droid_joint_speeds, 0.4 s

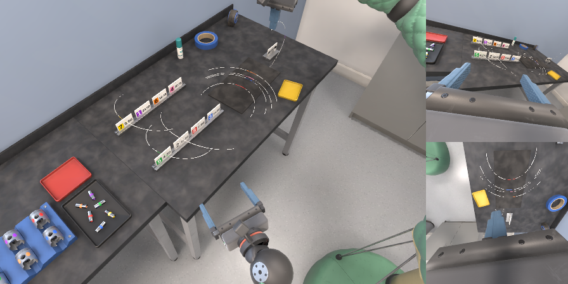R joints 99 84 -76 107 92 -116 131, 601 -643 312, -3 -11 -99, 95 -31 0, 0. L joints 60 38 -70 127 23 -37 -129, 691 -96 156, 56 -80 -21, -81 -59 8, 110. Torso joints 563. Camera 675 193 826, 9 -56 -82, -99 -14 -1

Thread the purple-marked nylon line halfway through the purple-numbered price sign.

[0.72, -0.02, -0.70, -0.10, 0.01, -0.01, -0.19, 1.00, 0.00, 0.00, 0.00, 0.00, 0.00, 0.00, 0.00, 0.00, 0.001]
